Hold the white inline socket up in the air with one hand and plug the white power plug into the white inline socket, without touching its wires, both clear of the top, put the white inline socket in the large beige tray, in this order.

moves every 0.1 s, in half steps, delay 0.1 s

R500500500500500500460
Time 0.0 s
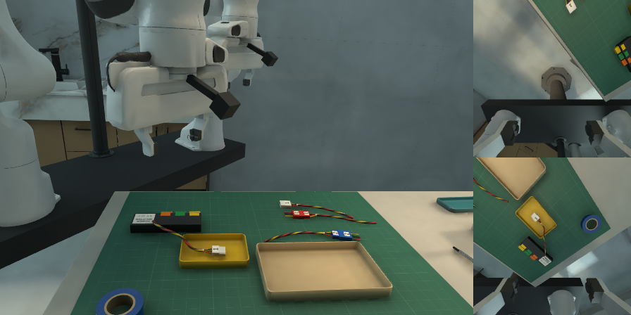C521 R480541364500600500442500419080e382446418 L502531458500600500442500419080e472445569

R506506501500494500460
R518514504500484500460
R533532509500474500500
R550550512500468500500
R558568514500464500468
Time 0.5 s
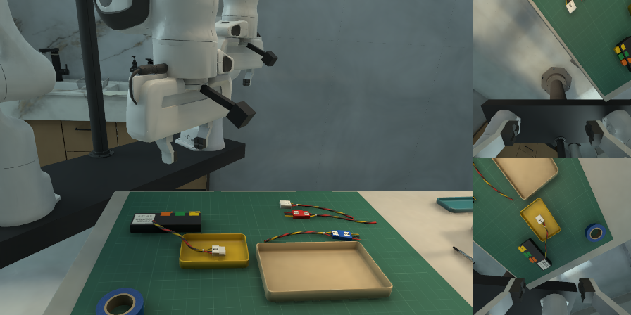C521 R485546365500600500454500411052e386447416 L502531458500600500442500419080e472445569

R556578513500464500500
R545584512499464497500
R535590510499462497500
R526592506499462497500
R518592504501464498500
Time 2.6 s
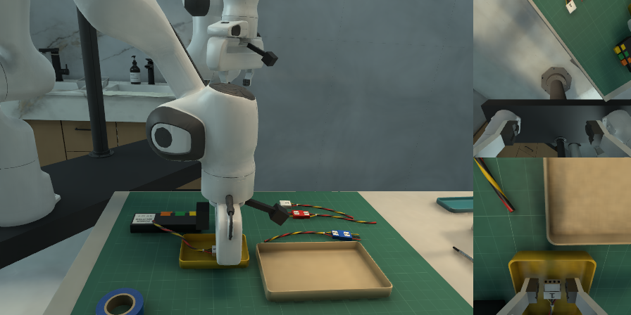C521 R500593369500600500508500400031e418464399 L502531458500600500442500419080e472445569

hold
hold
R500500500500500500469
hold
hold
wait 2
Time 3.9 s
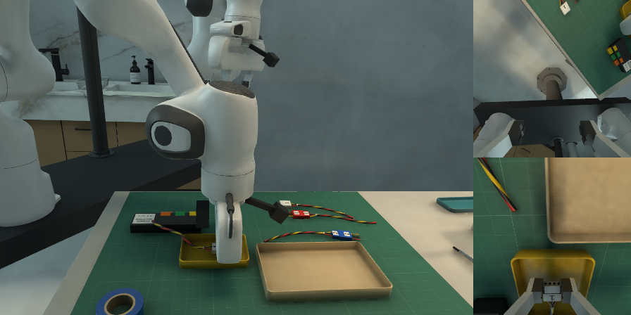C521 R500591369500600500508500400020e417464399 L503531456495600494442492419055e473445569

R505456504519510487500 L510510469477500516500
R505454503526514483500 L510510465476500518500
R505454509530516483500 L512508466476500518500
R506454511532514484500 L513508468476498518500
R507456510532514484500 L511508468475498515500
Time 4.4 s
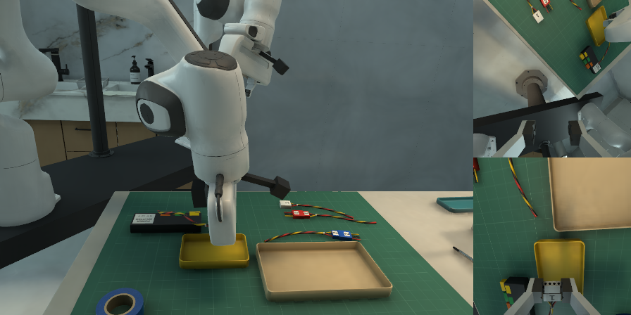C521 R501579371513598518499518402020e409458399 L505534447479594473445466424039e476445566

R507454512532514484500 L511508468475500515500
R508454515532514484500 L511508468476500518500
R510456516533514487500 L511508468476498518500
R511456519535514488500 L511510468477498516500
R510458520535512488500 L511508468477500516500
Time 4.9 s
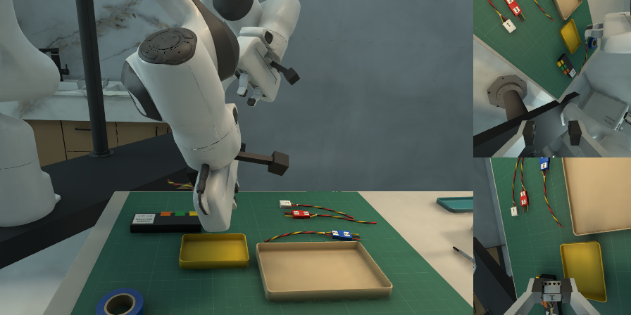C521 R503566375531585542491546412020e402455399 L508536438465581452453441435039e480446559

R514460522535512488500 L511508468476500518500
R515460525535510488500 L511508468476500518500
R514460526536510488500 L511508468477500516500
R516464527536510490500 L513508468479500517500
R518466528536508490500 L512506470478500518500
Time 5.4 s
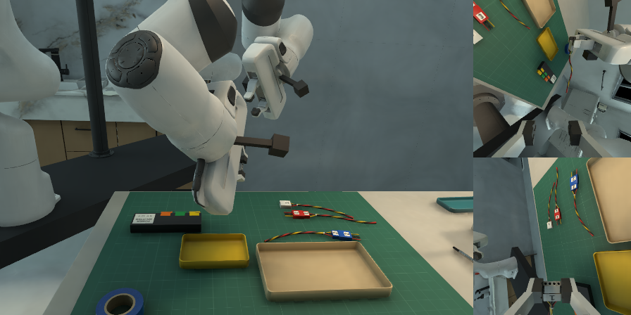C521 R507555381545564562489573433020e399454398 L511538429454562436463421450039e484448549

R520470532537508491500 L512506470476500518500
R520472534537508491500 L510508469476500518500
R521476536537506491500 L513508468476498518500
R521480536537504491500 L513508468476498518500
R522482537537504491500 L510506469476500518500
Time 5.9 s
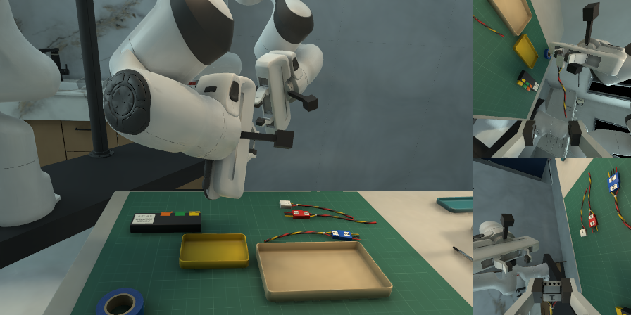C521 R512547390555536576492592462020e400456395 L514540420446538425478408469039e489452539

R523484535537504491500 L512508470476500518500
R523488535537502493500 L512506470476500518500
R521494530532502493500 L511506472478500518500
R516496523522502495500 L508506477479500517500
R510498516512500497500 L507504486482500514500
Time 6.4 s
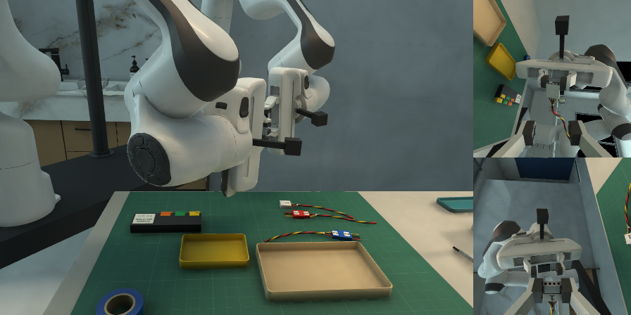C521 R519543400558505581499600495020e404461389 L517542411442511419493401491039e496459528

R505500509 L503502493489500508500
R500500504500500500500
L500500500499500502500
hold
R500502500
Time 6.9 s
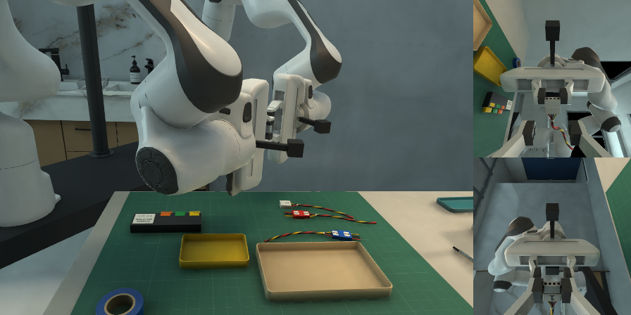C521 R520542402559500581500600500020e405462388 L518542409442500419500400500039e499462525

hold
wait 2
L493500492
L484500482
L481502475
L484500477
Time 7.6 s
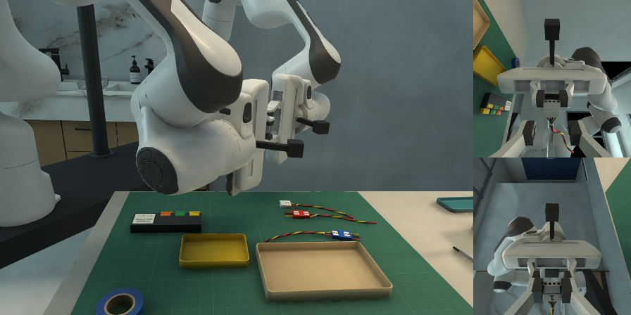C521 R520543402559500581500600500020e405462387 L517543407442500419500400500039e499462524

L488500483
L490500489
hold
hold
L500500500500500500462
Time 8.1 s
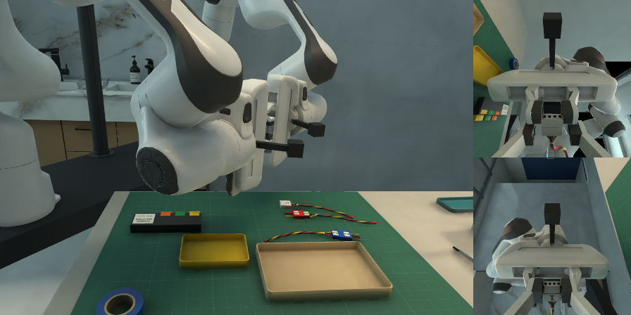C521 R520543402559500581500600500020e405462387 L514543403442500419500400500039e498463522

hold
hold
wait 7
R500500500500500500510
R500500500500500500509
hold
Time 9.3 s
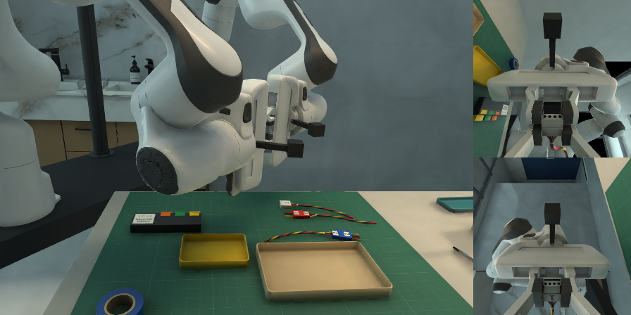C521 R520543402559500581500600500020e405462387 L514543403442500419500400500021e498464522

hold
hold
hold
R497500496
R493500490
R489500481 L504500506
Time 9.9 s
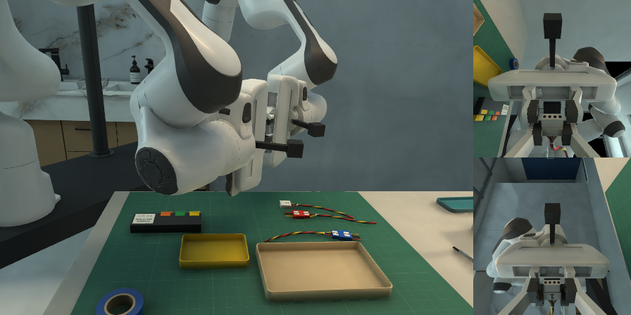C521 R519543402559500581500600500029e405462387 L514543403442500419500400500021e498464522

R484502473497500501500 L512500517
R491510481488500503500 L528500535
R510516502475498506500 L542500557
R525518523468498507500 L552500573
R527518526465498508500 L556498579e510486527
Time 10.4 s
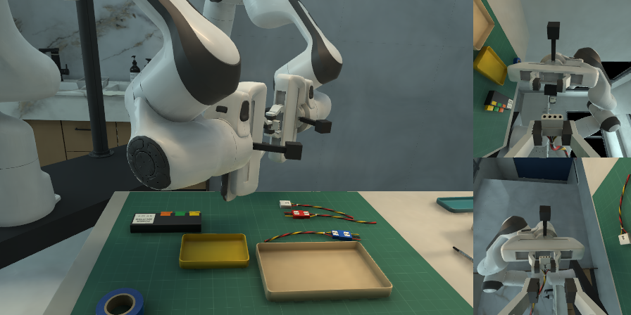C521 R519545399558512581497599487029e404461389 L521543413442500418500400500021e499462526

R524520524464496510500 L556498579
R524522524464496510500 L557500580
R523522526464496510500 L559500581
R521524525464496510500 L557500580
R520524523464494510500 L556500577
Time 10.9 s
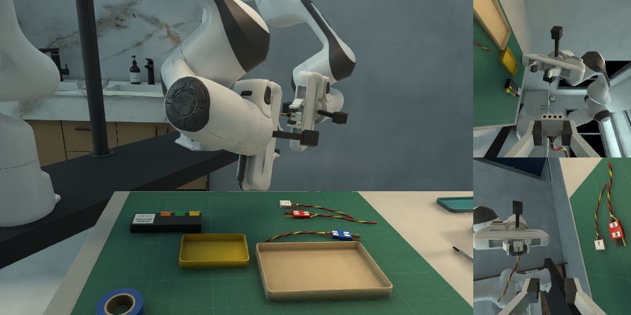C521 R525551405552543574490589456029e407459396 L537543435442500418500400500021e503458534

R520528523464494510500 L557500576
R519530520466494511500 L547500564
R517530521466492511500 L531500543
R517530517466490511500 L516500523
R516532518468490512500
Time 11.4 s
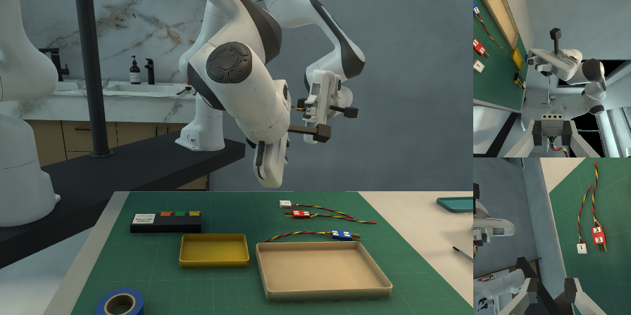C521 R530559411542569559487569429029e413460401 L548543451442500419500400500021e507458539

R514534518468490512500
R513536515466490511500
R512536512467490513500
R508536511469490514500 L502500501
R507538508469488514500
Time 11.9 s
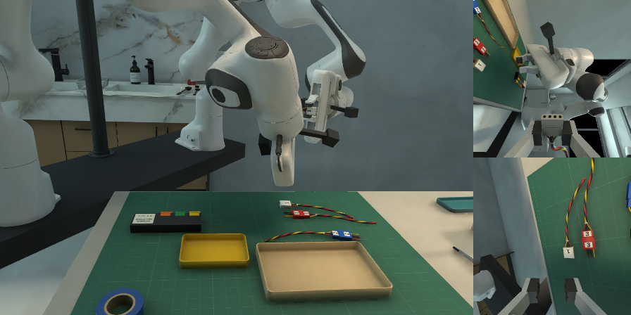C521 R534568415527588538488542410029e420464407 L549543452442500419500400500021e508458539

R505540509469488514500
R504540506470488517500
R502540505470486517500
R503540504472486518500
R499538502472488518500
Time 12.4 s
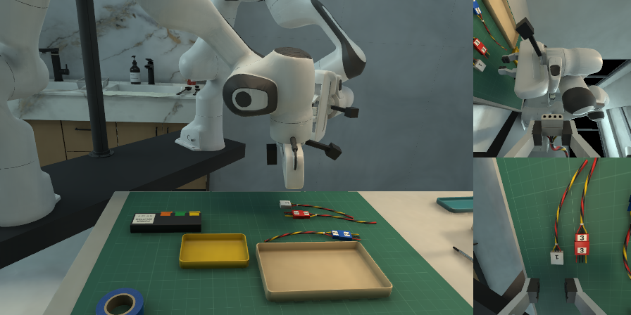C521 R536579416509599514496514401029e428469414 L549543452442500419500400500021e508458539

R499530497478490514500
R498522499488494507500
R498512499494498504500
hold
hold
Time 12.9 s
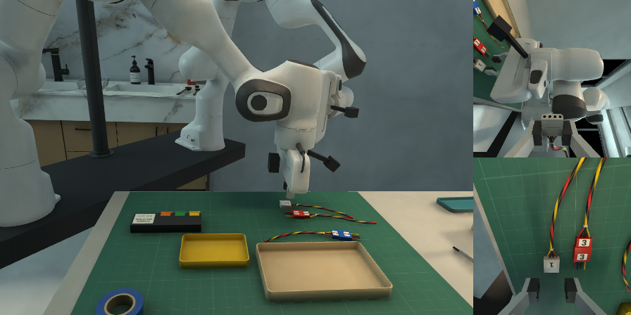C521 R536585416500600500502500400029e433474419 L549543452442500419500400500021e508458539

R500502500
hold
R500506500
R500512500
R500520500
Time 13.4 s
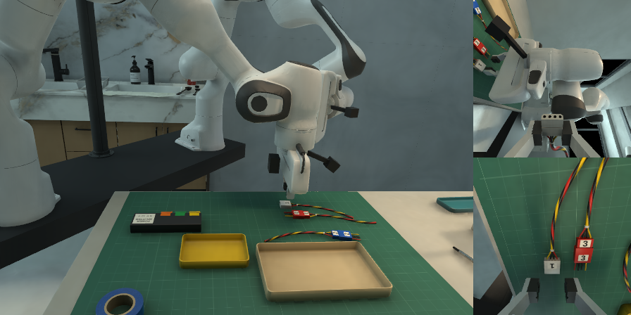C521 R536586416500600500502500400029e433474419 L549543452442500419500400500021e508458539

R501526498
R501528498
R500526500
R500520500
R500512500
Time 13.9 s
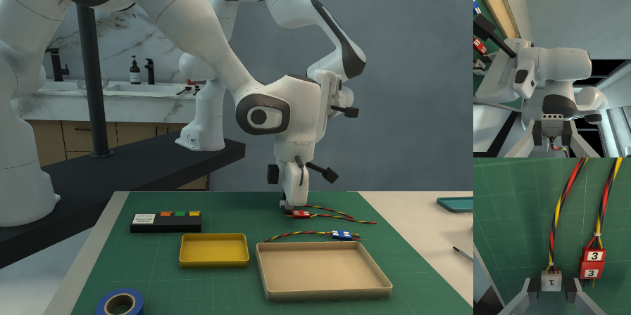C521 R536592416500600500502500400029e436478419 L549543452442500419500400500021e508458539

R500508500
hold
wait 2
R500498500500500500471
hold
R500500500
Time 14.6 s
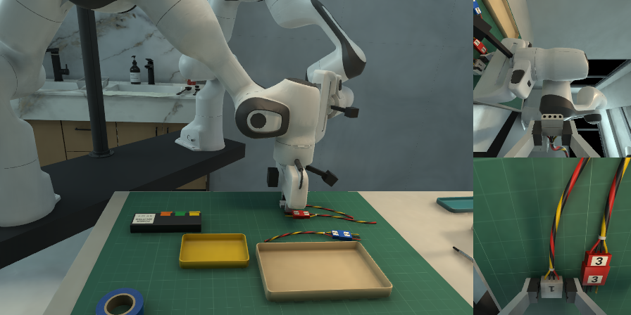C521 R536594416500600500502500400029e436479419 L549543452442500419500400500021e508458539

hold
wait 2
R500498500
R500492500
R500480500501502498500
R500470500504502497500
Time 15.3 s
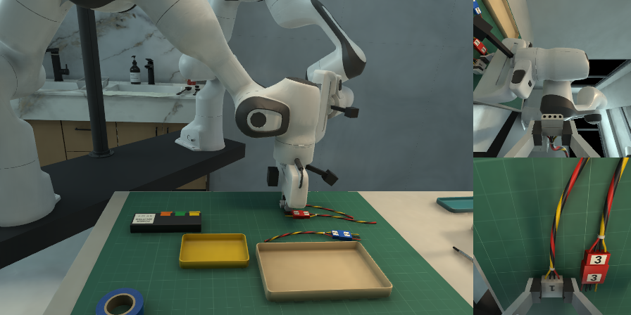C521 R536593416500600500502500400023e436478419 L549543452442500419500400500021e508458539

R499462497510504493500
R500460496519510489500
R499458493527512484500
R499458493530512483500
R498458490530514483500
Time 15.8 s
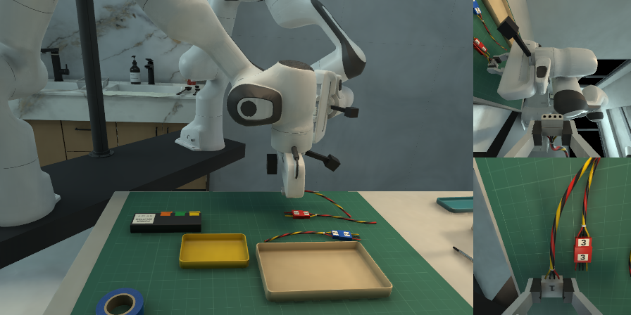C521 R535583416509599513496513401023e430472414 L549543452442500419500400500021e508458539

R498460490530514483500
R495462487532514484500
R495460487532512484500
R496460485534512485500 L495500496500502500500
R494462484533512487500 L491500487
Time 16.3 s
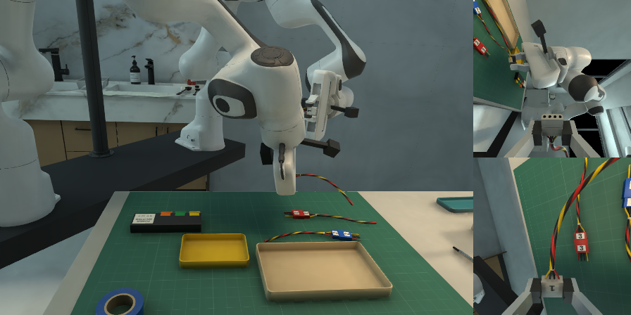C521 R535572413528589537488542410023e422466405 L549543452442500419500400500021e508458539

R492464479535510488500 L482500472499504497500
R491462481535510488500 L470500460499504497500
R493464477535510488500 L461500446501504498500
R492464479534508489500 L458500443501504498500
R490468473536508490500 L459500441499504497500
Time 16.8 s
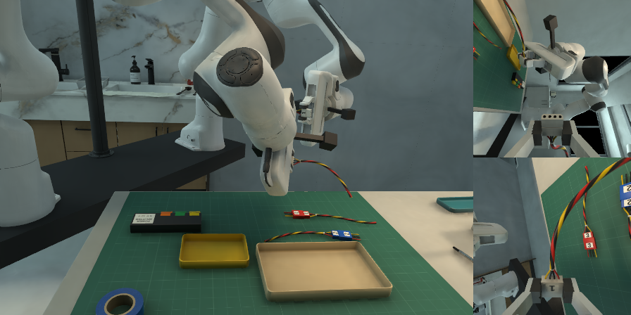C521 R533561408543569559486569429023e415463397 L542543443438500421499400500021e507459536

R489468473536508488500 L458500443498504499500
R489468473536506488500 L458500443500504500500e486508474
R489468473536506490500 L458500443501506498500
R487470472537504491500 L459500441499504497500
R487470472537504491500 L459498441498504499500
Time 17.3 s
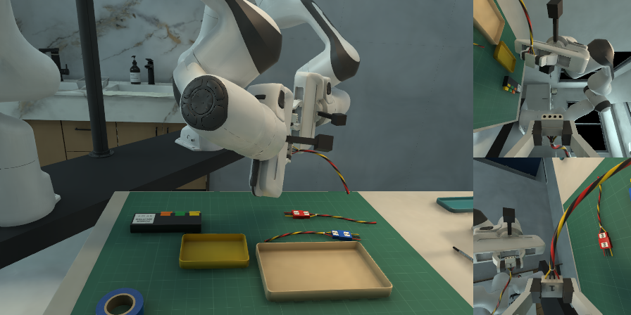C521 R530552400554542573490589456023e409463389 L531543427434501425497400501021e504461529

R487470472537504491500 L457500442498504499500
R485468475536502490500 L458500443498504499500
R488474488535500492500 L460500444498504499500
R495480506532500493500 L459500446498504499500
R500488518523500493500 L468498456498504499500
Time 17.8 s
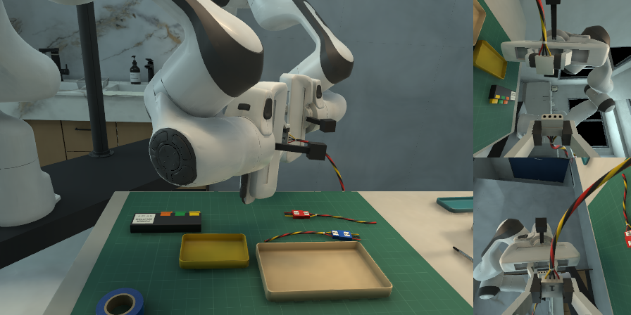C521 R526544394558511581497599489023e405466381 L520543410431501428497400503021e502465523

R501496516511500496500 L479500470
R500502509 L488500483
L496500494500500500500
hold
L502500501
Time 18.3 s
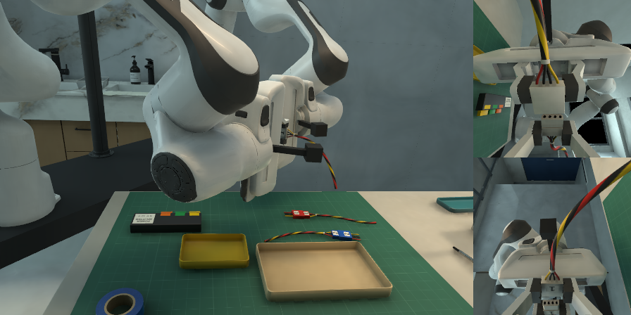C521 R526542397559500581500600500023e406467379 L514542403429500429496400503021e501467519

hold
hold
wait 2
L510500498500510500500
L518500495500518500500
L518502495
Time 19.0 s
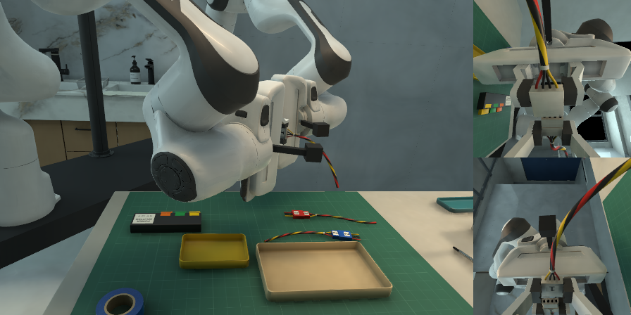C521 R526542397559500581500600499023e406467379 L515542402426500433496400504021e502468518

L508500497
L502500496
R500500500 L506500496
L505502498
L504502502
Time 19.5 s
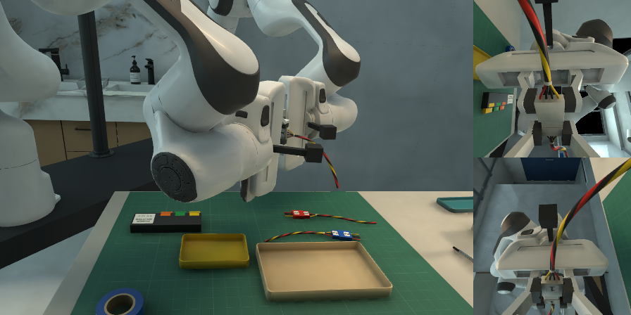C521 R526542397559500581500600500023e406467379 L518543402424500435496400504021e504471516

L505504503500500500500
L505504503
L504504500502494501500
L505502498503488504500
L505500494505486504500
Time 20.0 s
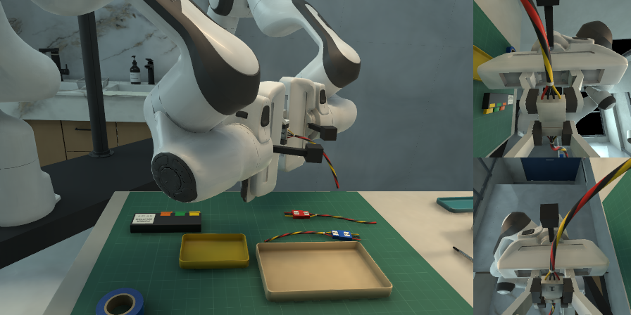C521 R526543397559500581500600499023e406467379 L518543402425500434497400503021e504471516

L506498492505484504500
L505498494505488504500
L506498496504494502500
L508500497
hold
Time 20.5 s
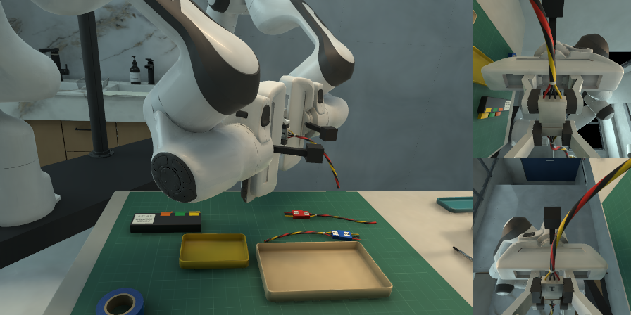C521 R527542397559500581500600499023e406467379 L518543400431500428500400500021e503469518

L507500499500498500500
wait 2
R494500508 L509500495
R490500511 L512500493
R490500513 L515500492
R489500519 L519500491
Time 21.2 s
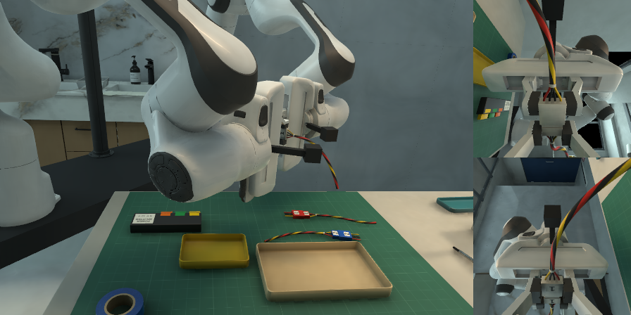C521 R526542396560500580500600499023e405467379 L518543399431500428500400500021e503470517

R487500523 L524500491e500508491
R486500524 L525500490
R493500519 L520500496
R500500513 L514500504
R505500509 L507500508
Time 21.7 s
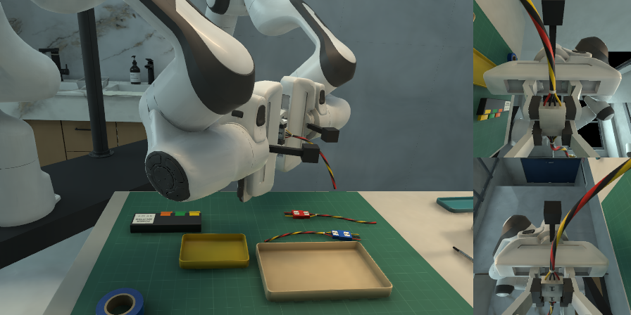C521 R526542397560501580500600499023e405466380 L519543399431500428500400500021e502470516

R504500500 L500500504
L499500502
R499500497 L498500499
hold
L500500500
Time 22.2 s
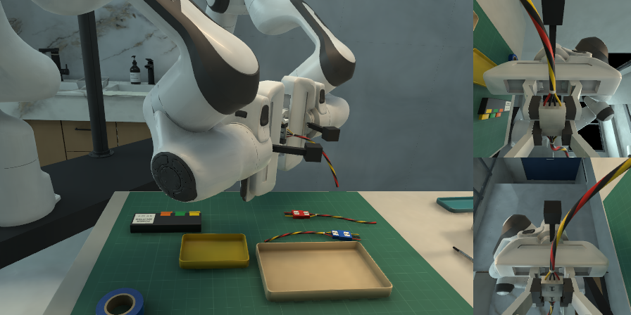C521 R526542398558500581500600499023e406467379 L519543400432500427500400500021e502469517

hold
hold
L500500500498500499522
hold
R500500500502500501500
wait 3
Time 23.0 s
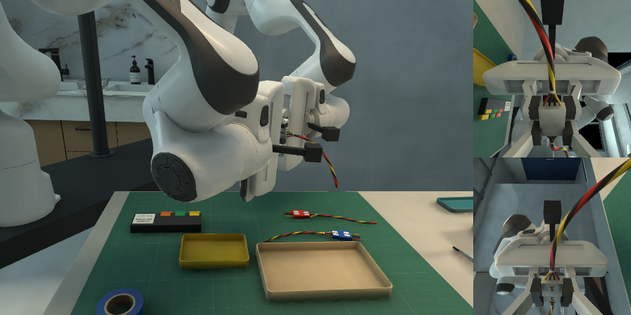C521 R526542397558500581500600500023e406467379 L519543400431500427500400500033e502470517

hold
hold
L506500505
L513500515
R501500498 L525500527
R503500495 L533498538
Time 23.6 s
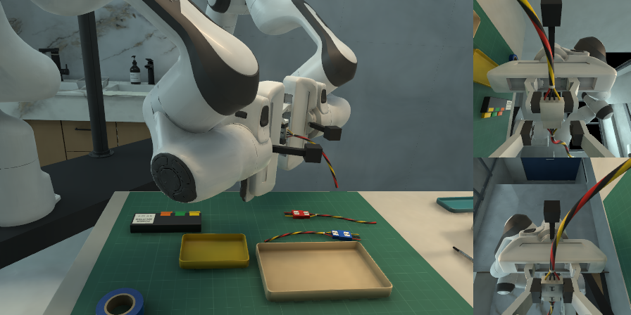C521 R526542397558500581500600500023e406467379 L521543402432500427500400501043e503469518

R505500489496500500500 L539496545
R506502483486500502500 L539498549
R510506474477498507500 L533496551
R513508467470498508500 L527492550
R515510463465498508500 L521490541
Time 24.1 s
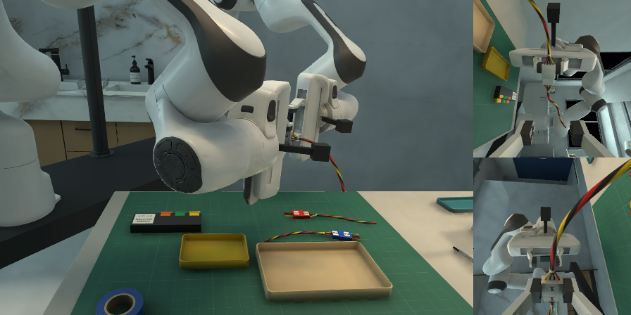C521 R528543392557512581497599488023e406467380 L531541415432499427500400501043e506466523

R515510463465496508500 L511492529
R516512461464494510500 L504496515
R514514460464494510500
R513516462465494508500 L500498500500500500500
R515518463467494509500
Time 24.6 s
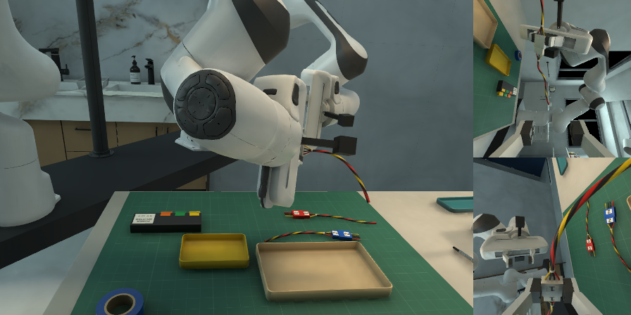C521 R532547382551543574491589455023e409466383 L533540421432500427500400501043e506464526

R515522463466492511500
R513524464466490511500 L498500499
R512526466466490511500
R511528468468490512500
R511530472468490512500
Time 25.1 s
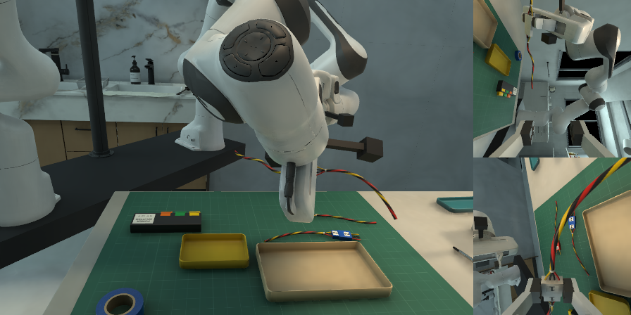C521 R536553371539569561488569429023e415469385 L533540420432500427500400500043e506464527

R511534472468488512500
R510536474470488512500
R507538477469488514500
R505538480469486514500
R506540483471486515500
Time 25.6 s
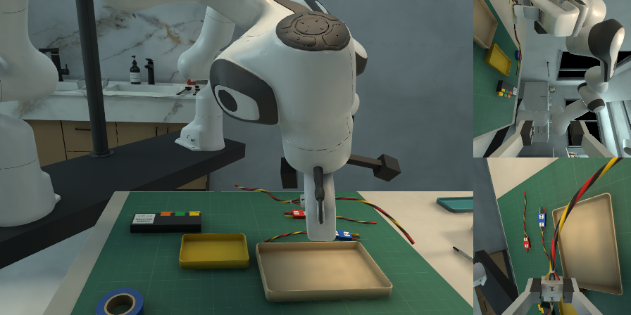C521 R538563364524588541491544411023e422475387 L533540420432500427500400500043e506464527

R503544484471486515500
R502544486471484515500
R502542490472484518500
R502544492473486520500
R498544495474486519500
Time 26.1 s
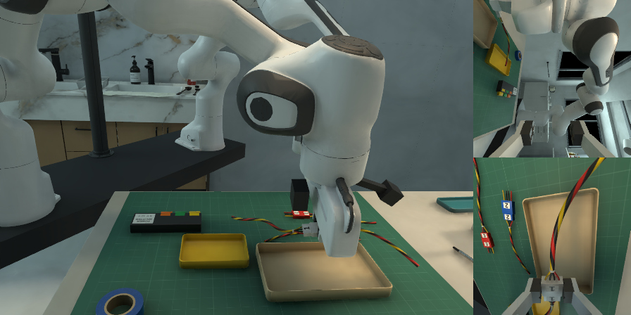C521 R539574359505598517500517402023e430481391 L533540420432500427500400500043e506464527

R497542496475484519500
R499536497479488517500
R500526500489492510500
R497514501
hold
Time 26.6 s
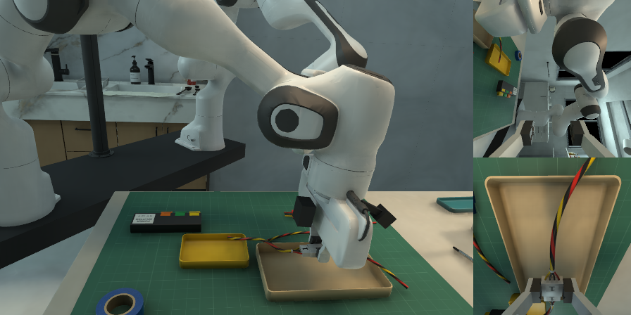C521 R539583358491600500510501400023e437489395 L533540420432500427500400500043e506464526

R499502502500500500500
hold
R500500500 L500500500
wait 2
R500506500
R500514500
